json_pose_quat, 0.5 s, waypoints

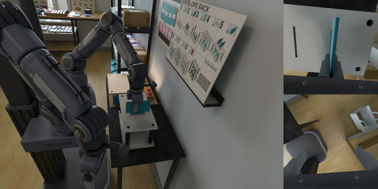R 208 -451 241, 0 0 -100, -33 -94 0, 110. L 386 -129 209, 0 0 -100, 1 -100 0, 3. Base. Camera 250 -751 772, 21 78 -59, 98 -19 9
{"right": {"position": [0.208, -0.451, 0.241], "rotation": [0.001, -0.986, 0.167, -0.002], "gripper": 0.110}, "left": {"position": [0.386, -0.129, 0.209], "rotation": [0.001, -1.000, -0.007, 0.000], "gripper": 0.003}, "base": [0.000, 0.000, 0.000]}

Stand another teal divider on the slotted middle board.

{"right": {"position": [0.207, -0.450, 0.241]}, "left": {"position": [0.386, -0.129, 0.188], "rotation": [0.000, -1.000, -0.008, -0.001], "gripper": 0.000}}
